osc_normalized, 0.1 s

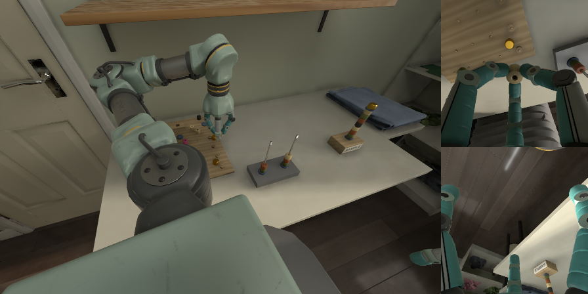R 451 -34 227, 0 0 -100, 0 100 0, 142, tips 0 -82 147, 71 41 147, -71 41 147. L 215 480 174, 0 1 -100, 100 9 0, 17, tips 0 16 146, 14 -8 146, -15 -8 146. Base. Head 67 46. Camera 55 77 551, 27 64 -72, 92 -38 0

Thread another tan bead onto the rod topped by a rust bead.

[0.000, 0.000, 0.000, 0.000, 0.000, 0.000, -1.00, 0.000, 0.000, 0.000, 0.000, 0.000, 0.000, 0.000, 0.000, 0.000, 0.098, -0.083, 0.059, 0.000, 0.000, 0.000, 0.96, 0.000, 0.000, 0.000, 0.000, 0.000, 0.000, 0.000, 0.000, 0.000, 0.000, 0.000, 0.000, 0.000, 0.000]
